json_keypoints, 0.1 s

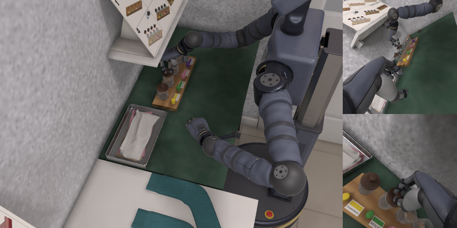R 552 -51 126, 7 2 -100, 98 17 8, 6, tips 16 35 124, 24 54 125, 5 57 125, -10 43 56, -22 42 51. L 299 269 157, 21 -27 -94, -57 74 -35, 40, tips 15 -19 124, 21 -74 125, 4 -74 126, -13 -75 122, -28 -77 110. Base. Camera 67 1087 1372, 24 -57 -79, -94 -33 -5
{"right": {"points": [542.7, -52.9, 245.6, 538.6, -52.9, 124.9, 564.6, -48.4, 127.0], "thumb": [16.2, 34.5, 123.9], "index": [24.3, 54.5, 125.1], "middle": [5.5, 57.4, 124.7], "ring": [-9.8, 43.2, 56.0], "little": [-22.2, 41.8, 50.6]}, "left": {"points": [274.0, 302.3, 269.4, 282.1, 291.8, 146.4, 316.5, 247.1, 167.2], "thumb": [14.7, -19.2, 124.4], "index": [21.0, -74.3, 125.1], "middle": [3.6, -74.4, 125.5], "ring": [-12.6, -75.1, 121.7], "little": [-27.5, -76.7, 109.5]}, "base": [0.0, 0.0, 0.000]}

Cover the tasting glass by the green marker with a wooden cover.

{"right": {"points": [544.9, -53.1, 243.5, 542.8, -52.2, 123.1, 562.5, -48.8, 124.5], "thumb": [17.2, 49.5, 118.9], "index": [22.3, 47.3, 122.3], "middle": [5.4, 49.9, 121.2], "ring": [-9.9, 43.3, 56.0], "little": [-21.6, 41.4, 51.0]}, "left": {"points": [274.0, 302.3, 269.4, 282.2, 291.7, 146.4, 316.5, 247.1, 167.1], "thumb": [14.8, -19.8, 124.4], "middle": [3.6, -74.5, 125.5], "little": [-27.4, -76.4, 109.5]}}
